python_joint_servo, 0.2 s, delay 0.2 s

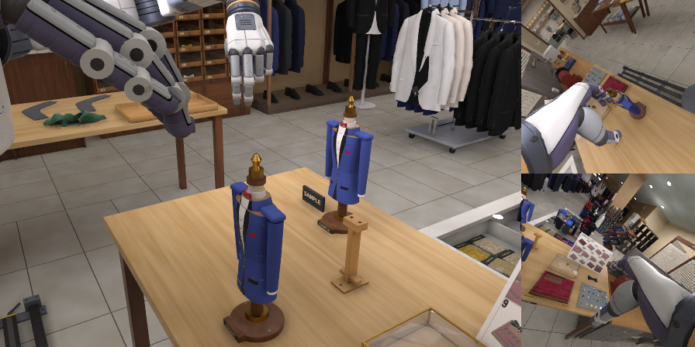R joints 112 100 -79 114 103 -64 -2, 448 -431 1367, 32 11 -94, 89 32 34, 96, tips 15 -12 123, 21 106 124, 4 106 125, -13 107 122, -28 104 102. L joints 97 48 -83 98 116 -70 -33, 523 132 1260, 1 0 -100, -14 99 0, 60, tips 15 -9 124, 24 -84 126, 6 -85 126, -10 -40 66, -21 -39 60. Torso joints 858. Camera 551 -670 1458, 1 92 -40, 100 -1 0
right.servo_j([1.954, 1.741, -1.384, 1.997, 1.801, -1.120, -0.039])
right.gripper.move(0.096)
right.move_thumb(0.015, -0.012, 0.123)
right.move_index(0.021, 0.106, 0.124)
right.move_middle(0.004, 0.106, 0.125)
right.move_ring(-0.013, 0.107, 0.122)
right.move_little(-0.028, 0.104, 0.102)
left.servo_j([1.685, 0.845, -1.441, 1.710, 2.018, -1.218, -0.581])
left.gripper.move(0.060)
left.move_thumb(0.015, -0.009, 0.124)
left.move_index(0.024, -0.084, 0.126)
left.move_middle(0.006, -0.085, 0.126)
left.move_ring(-0.010, -0.040, 0.066)
left.move_little(-0.021, -0.039, 0.060)
torso.move(0.858)

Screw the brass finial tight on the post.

right.servo_j([1.955, 1.740, -1.383, 1.998, 1.800, -1.123, -0.037])
left.servo_j([1.706, 0.876, -1.462, 1.737, 2.009, -1.196, -0.535])
left.move_little(-0.021, -0.039, 0.059)
